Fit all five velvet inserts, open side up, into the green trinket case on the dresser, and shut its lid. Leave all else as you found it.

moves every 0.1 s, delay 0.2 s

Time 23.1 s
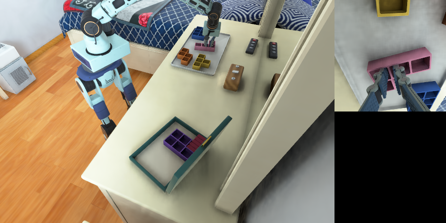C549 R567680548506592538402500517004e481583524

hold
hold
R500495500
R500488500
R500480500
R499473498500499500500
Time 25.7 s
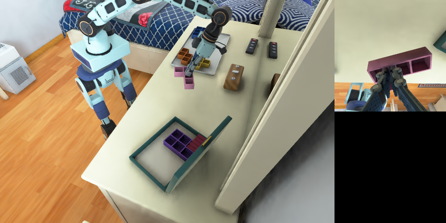C549 R526652437463593495514500401003e474577482

R486507434499472500500
R487508434499473500500
R490510438499475500500
R491514442500478500500
R493519453500483499500
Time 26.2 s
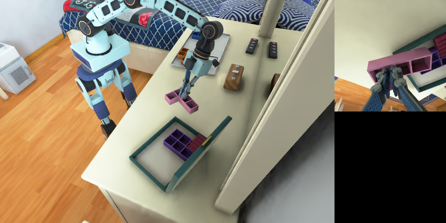C549 R519656403470593478561501420003e470579470

R495523466499488499500
R498521483
R501518495499498500500
R501513500
R500509500
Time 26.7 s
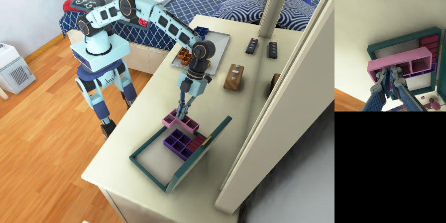C549 R517666388475593473574500433003e469584463

R500504500
hold
hold
hold
R500501500
R500504500500499499500
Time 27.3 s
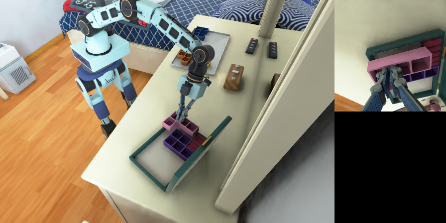C549 R517668388475593473574500433003e469585463

R500506500
R500505500500499499500
R501505500
R500505500
R500506500e504502504
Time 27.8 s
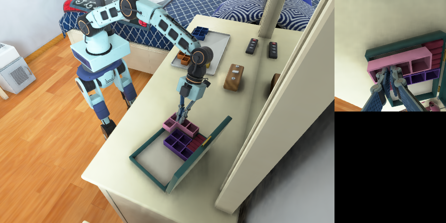C549 R517671388477593472575499434003e469584463

R500505498499500500500e504503503
R501504497
R500504497
R500504499
R500505500
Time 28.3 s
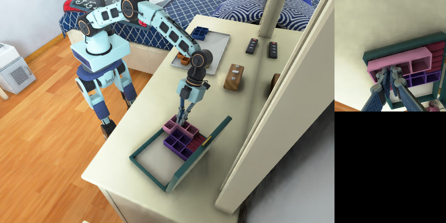C549 R517674387477593472575499434003e470586463

R500505501
R500506501
R501506501
R501505500
R500505500
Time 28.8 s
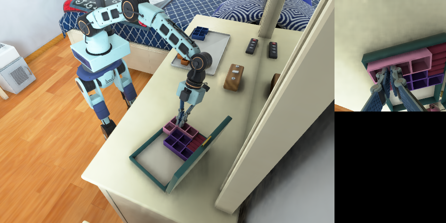C549 R517677387477593472575499434003e470587463

R500506500
R500505500
hold
hold
R500501500500500500516
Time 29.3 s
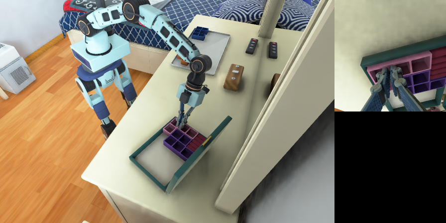C549 R517679387477593471575499434003e471588462

hold
hold
hold
R500499500
R500496500
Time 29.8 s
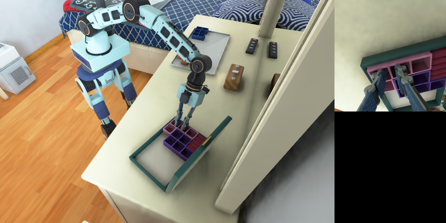C549 R517679387477593471575499434022e471589462

R500491500
R500483501
R500477502
R503473513498503497500
R507471527496507494500
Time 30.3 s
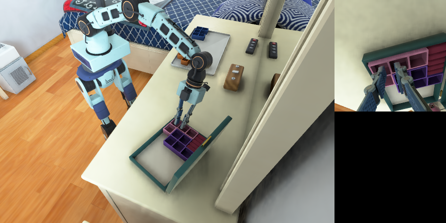C549 R517672387477593471575498434022e470585463

R512474543494510491500
R514482553494512489500
R515488558494514487500
R516490558495515485500
R516492559497515483500
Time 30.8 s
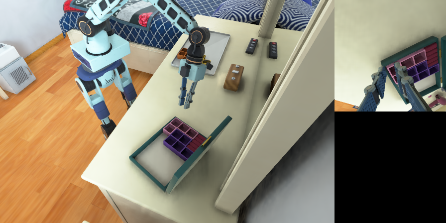C549 R523661410488593465559479422022e465565482

R516493559499516482500
R516495560501517482500
R516496560503518482500
R516498560505518482500
R517499560507518482500e486488527
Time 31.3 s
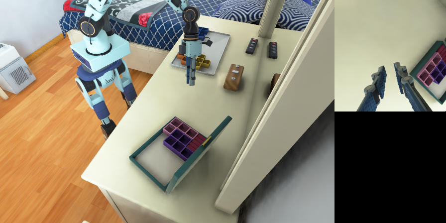C549 R531658443508593465523464410022e455552501

R517501560509517484500
R516502560510516485500
R516503560512516487500
R516504560513515489500
R515507558512513491500
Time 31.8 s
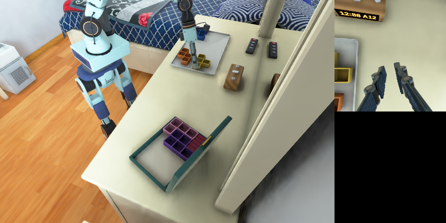C549 R539658476526593475484478404022e449548514

R514509555511511492500
R512512545509509495500
R509516534508507497500
R506518520505504498500
R502517508
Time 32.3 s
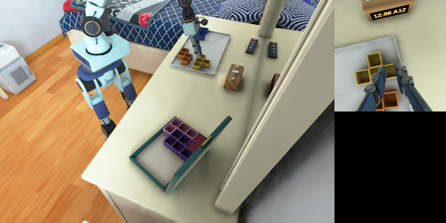C549 R546664502533593486463499407022e450549521

R500513501
R500508499
R500504499
hold
hold
